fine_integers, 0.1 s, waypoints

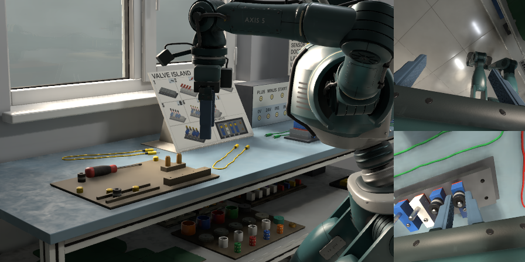R -23 -813 93, -1 -1 -100, -71 -70 1, 21. L 347 370 259, 0 0 -100, 0 -100 0, 110. Base. Camera 287 1441 475, 7 -98 -21, -100 -8 1
-2279,-81301,9322,28922,-12080,-43,2079,34741,37021,25910,-31415,-20,-9,11000,0,0,0

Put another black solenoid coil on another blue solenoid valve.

-2195,-81298,9262,28885,-12211,-35,2995,34757,36994,25881,-31412,-20,-4,11000,-32,-45,2
